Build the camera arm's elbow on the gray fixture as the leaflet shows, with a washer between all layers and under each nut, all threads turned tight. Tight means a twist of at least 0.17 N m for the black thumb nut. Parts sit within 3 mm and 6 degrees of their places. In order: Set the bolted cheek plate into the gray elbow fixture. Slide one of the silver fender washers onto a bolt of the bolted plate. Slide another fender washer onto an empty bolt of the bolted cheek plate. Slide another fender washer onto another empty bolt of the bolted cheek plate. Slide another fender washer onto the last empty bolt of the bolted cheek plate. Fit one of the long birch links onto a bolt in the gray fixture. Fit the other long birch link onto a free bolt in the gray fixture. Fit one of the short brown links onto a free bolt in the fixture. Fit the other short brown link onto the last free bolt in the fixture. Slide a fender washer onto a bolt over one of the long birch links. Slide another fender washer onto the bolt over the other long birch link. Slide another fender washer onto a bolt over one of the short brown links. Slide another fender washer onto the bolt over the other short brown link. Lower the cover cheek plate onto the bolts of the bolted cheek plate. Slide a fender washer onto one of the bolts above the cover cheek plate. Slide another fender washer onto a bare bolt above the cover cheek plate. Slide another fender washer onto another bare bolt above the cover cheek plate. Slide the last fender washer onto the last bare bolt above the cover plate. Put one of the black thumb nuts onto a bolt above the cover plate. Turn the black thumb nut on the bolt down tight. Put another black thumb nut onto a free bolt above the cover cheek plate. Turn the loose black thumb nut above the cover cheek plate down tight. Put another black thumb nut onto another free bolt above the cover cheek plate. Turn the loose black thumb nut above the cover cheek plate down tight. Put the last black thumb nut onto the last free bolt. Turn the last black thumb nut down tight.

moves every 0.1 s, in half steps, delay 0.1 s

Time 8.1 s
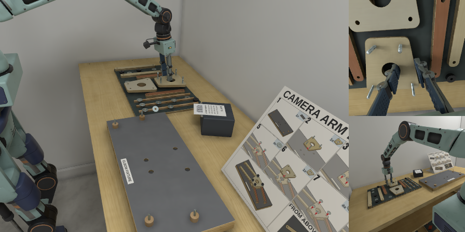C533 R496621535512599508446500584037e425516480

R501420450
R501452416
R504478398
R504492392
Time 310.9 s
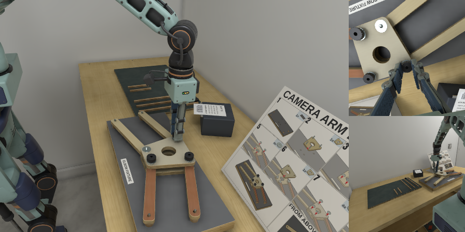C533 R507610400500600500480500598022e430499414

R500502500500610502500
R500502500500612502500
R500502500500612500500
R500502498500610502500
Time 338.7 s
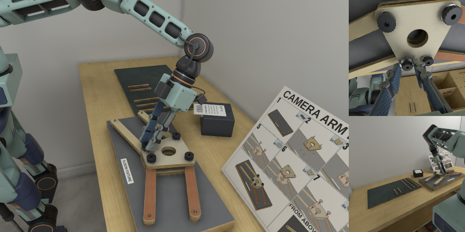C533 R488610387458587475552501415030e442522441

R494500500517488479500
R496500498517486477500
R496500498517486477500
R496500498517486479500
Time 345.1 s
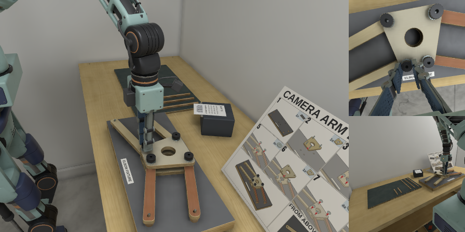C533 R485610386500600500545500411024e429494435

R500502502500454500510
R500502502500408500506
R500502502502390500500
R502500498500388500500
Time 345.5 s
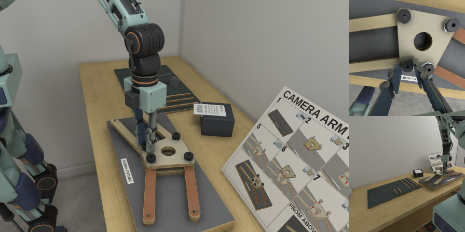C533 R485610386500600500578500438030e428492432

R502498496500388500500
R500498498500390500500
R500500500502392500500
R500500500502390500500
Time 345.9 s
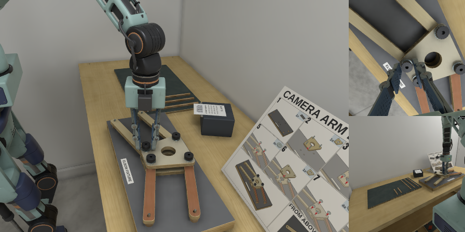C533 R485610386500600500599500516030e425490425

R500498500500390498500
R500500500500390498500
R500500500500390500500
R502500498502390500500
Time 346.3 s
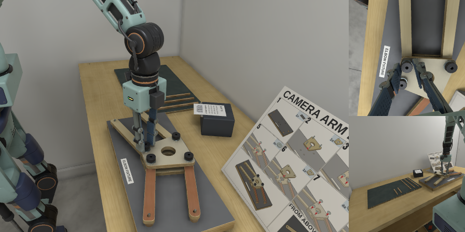C533 R485610386500600500555500584030e422488418

R500500500502390500500
R500500500500390500500
R500498500500390498500
R500500500500390500500
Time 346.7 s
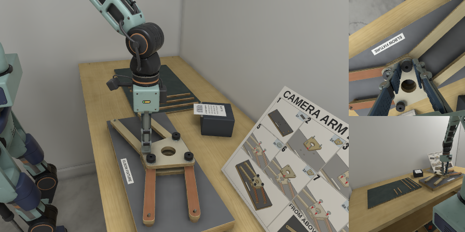C533 R485610386500600500476500597030e420487411

R500500500500390500500
R500500502502390500500
R500500500502392500500
R500500498500392498500
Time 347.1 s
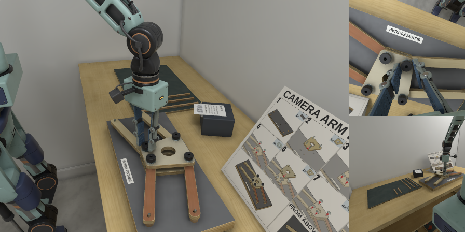C533 R485610386500600500412500548030e417487404

R500500500500392498500
R498500500500404500486
R500500500500480500500
R500502500500564500500
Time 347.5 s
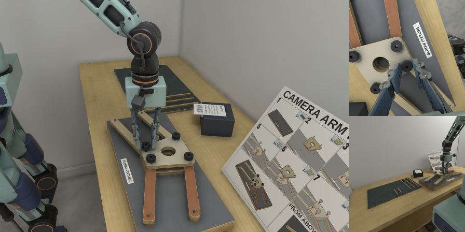C533 R485610386500600500402500480024e415489397

R500502502500606500500
R500502502500614500500
R500502502500612502492
R500502502500610502500
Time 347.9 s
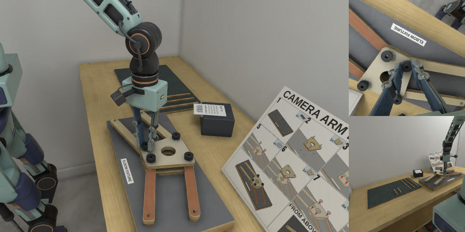C533 R485610386500600500416500554023e417487402

R500502502500610502500
R500502500500612500500
R500502500500610500500
R500502500500610502500
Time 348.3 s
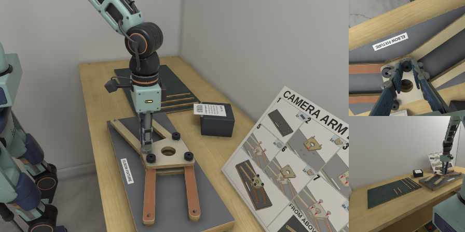C533 R485610386501600500483500599023e419487410

R500502500500610502500
R500502500500610500500
R500502500500612500500
R500502500500612502500
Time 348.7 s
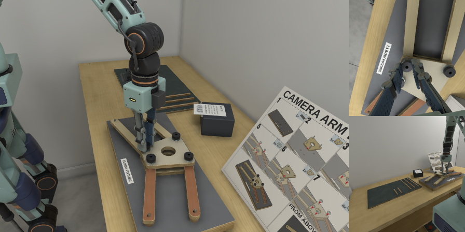C533 R485610386500600500561499579023e422488417

R500502500500612502500
R498502500498610502500
R498502500498610502500
R498502500500612502500
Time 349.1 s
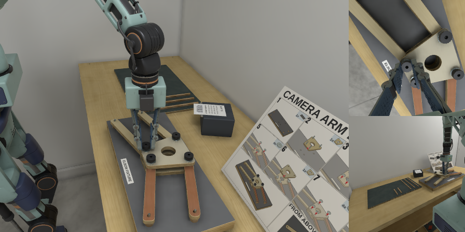C533 R485610386501600500600499508023e425489424

R498502500500612502500
R498502500500610502500
R498502500500610502500
R498502500500612502500
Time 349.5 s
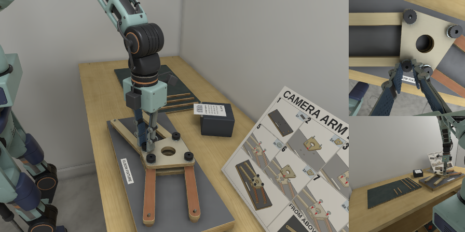C533 R485610386501600500573499431023e427492431

R498502500500612502500
R498502500500604502500
R498502500500566502500
R498502500500522502500
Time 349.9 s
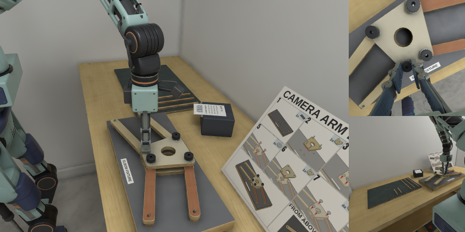C533 R485610386501600500503500400023e430496438

hold
hold
R498502500500454502510
R498502500500408500507
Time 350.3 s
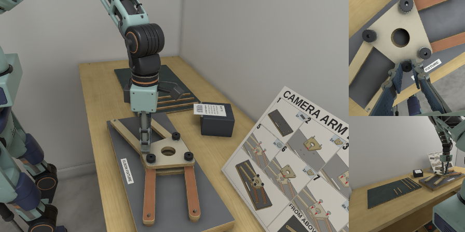C533 R485610386500600500503500400023e430496439

R500500498502390500500
R500498498500390500500
R502500500500390500500
R502500502502388500500
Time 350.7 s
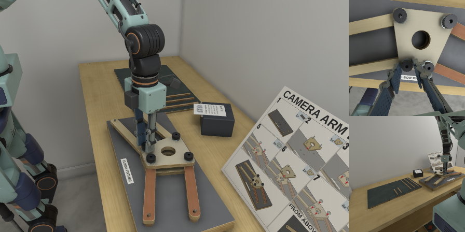C533 R485610386500600500575500433030e428493433

R500498500502390500500
R500498500500390498500
R500500500500390498500
R500500500502390500500
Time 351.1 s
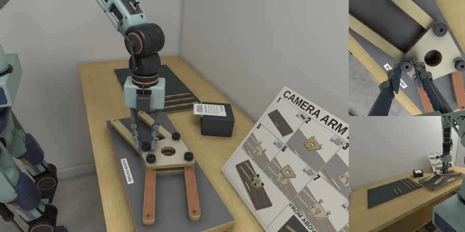C533 R485610386500600500600500510030e425490426

R502500498502390500500
R500500500500390500500
R500500502500390500500
R500500500500390500500
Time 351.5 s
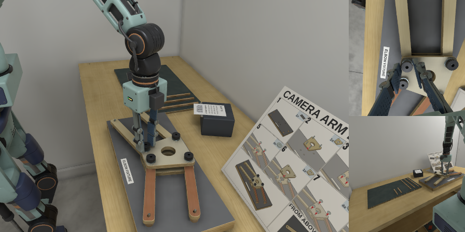C533 R485610386500600500560500580030e423488418

R500500498502390498500
R500500500502392500500
R500498500500392500500
R502500502500390500500
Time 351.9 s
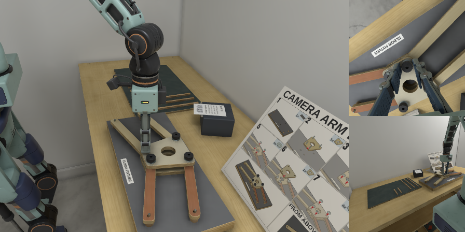C533 R485610386500600500482500598030e420487411

R500500500500390500500
R500500500502390500500
R500500500502392500500
R500500500500392498500
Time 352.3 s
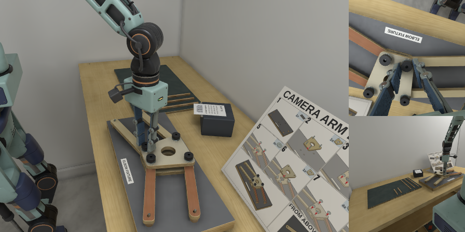C533 R485610386500600500415500553030e418488404

R500500500500390498500
R500500500500406500486
R500500500500482500500
R500502502500566500500
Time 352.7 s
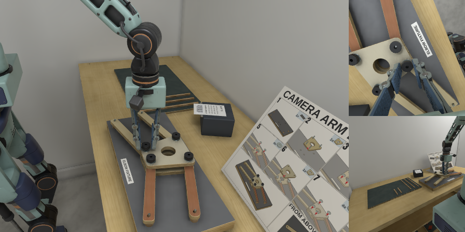C533 R485610386500600500401500487025e415489397

R500500502500604500500
R500500502500612500500
R500500502500612500500
R500500502500612500500
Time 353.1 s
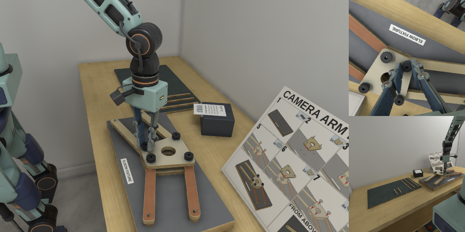C533 R485610386500600500419500558022e417487403

R500500502500612500500
R500502500500612502500
R500502500500612502500
R500502500500610500500
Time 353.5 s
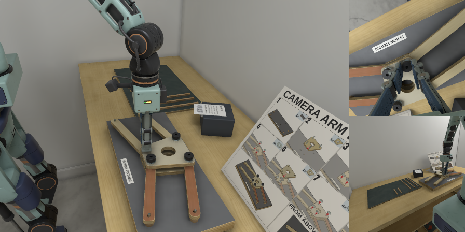C533 R485610386500600500489500599022e420487410

R500502500500610500500
R500502500500610502500
R500502500500612502500
R500502500500612502500
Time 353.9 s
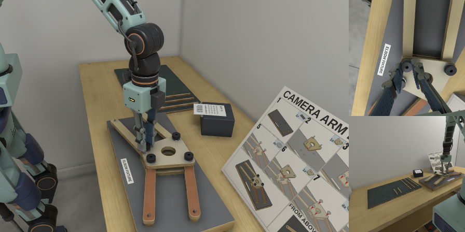C533 R485610386500600500566500575022e422488417

R500502500500612502500
R500502500500612502500
R500502500498610502500
R500502500498610502500
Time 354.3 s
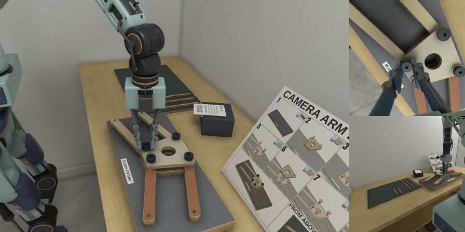C533 R485610386500600501600500501022e425490424

R498502500498610502500
R498502500500612502500
R498502500500612502500
R498502500500612502500
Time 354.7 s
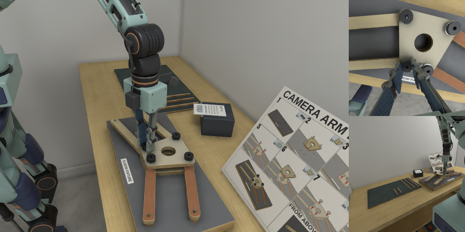C533 R485610386501600500568500427022e428492432

R498502500500612504500
R498502500500604504500
R500502500500564502500
R500502500500522502500
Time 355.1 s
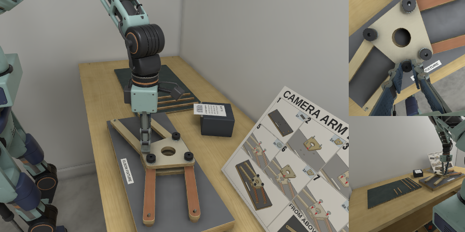C533 R485610386501600500497500400022e430496438

hold
hold
R498502500500452500510
R498502500500406500508
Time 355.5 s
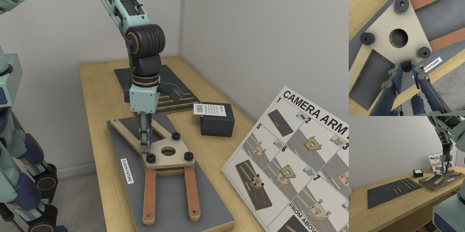C533 R486610386500600500497500400022e431497439

R500502500500390500500
R502498500500388500500
R500498500502388500500
R500498500502388500500
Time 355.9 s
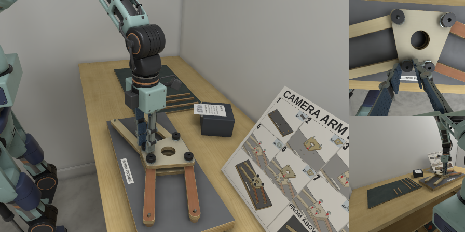C533 R485610386500600500571500430030e428493433

R500498498500390498500
R500500500500390498500
R500500500502388500500
R502500500502388500500
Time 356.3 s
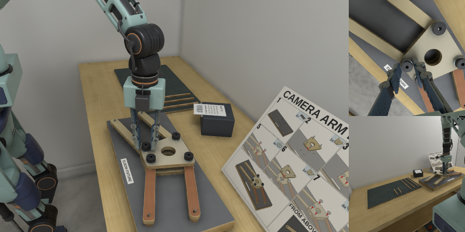C533 R485610386500600500600500506030e425490426

R502500500500390500500
R500500500500390500500
R500500502502388500500
R500500500502390498500
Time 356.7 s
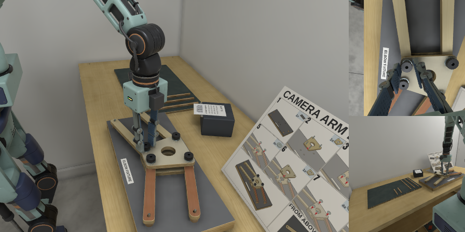C533 R485610386500600500562500578030e423488419

R500500500500390498500
R500498500500390500500
R500500500500390500500
R500500500500388500500
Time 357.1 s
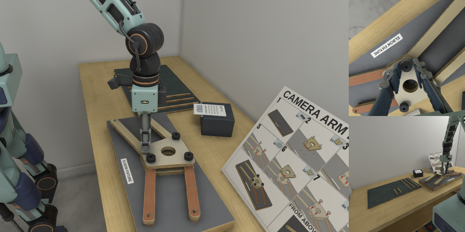C533 R485610386500600500485500599030e420487412

R500500500500388500500
R500500500502390500500
R500500500502390500500
R500500500500390498500
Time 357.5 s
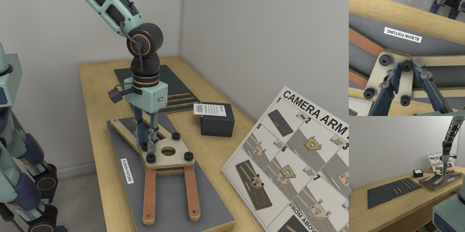C533 R485610386500600500416500554030e418488404

R500500500500390498500
R500500500500406500485
R500500500500482500500
R498502500500564500500
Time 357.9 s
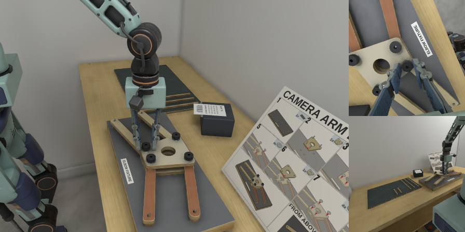C533 R485610386500600500401500487026e415489397

R500500502500604500500
R500500500500612502500
R500500500500614500500
R500502500500612500504
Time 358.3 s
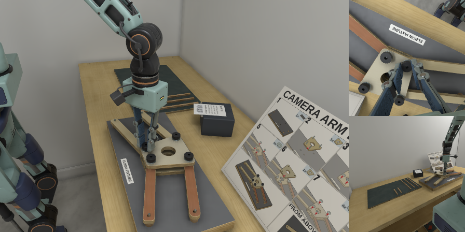C533 R485610386500600500419500558022e417488403

R500500500500610502500
R500500500500610502500
R500502500500612502500
R500502500500612502500
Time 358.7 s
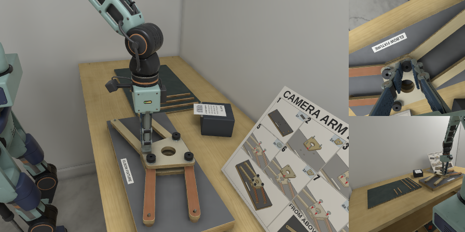C533 R485610386500600500489500599022e420487410

R500502500500612502500
R500502500500612500500
R500502500500612500500
R500502500500610502500
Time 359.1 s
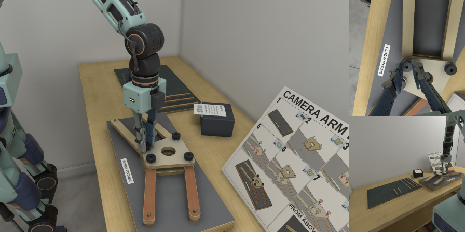C533 R485610386500600500566500575022e422488417

R500502500500612502500
R500502500500612502500
R500502500498610502500
R500502500498610502500
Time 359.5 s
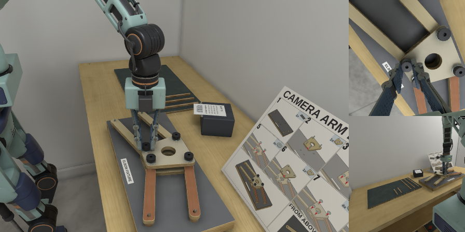C533 R485610386500600501600500500022e425490424

R500502500498610502500
R500502500500612502500
R500502500500612502500
R500502500500612502500
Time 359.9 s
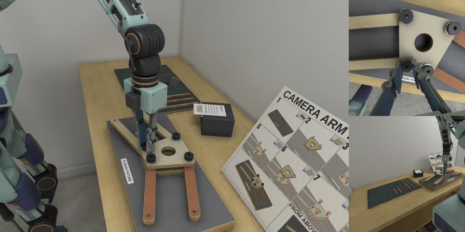C533 R485610386501600500568500426022e428493432

R500502500500612502500
R500502500500604502500
R500502500500564502500
hold
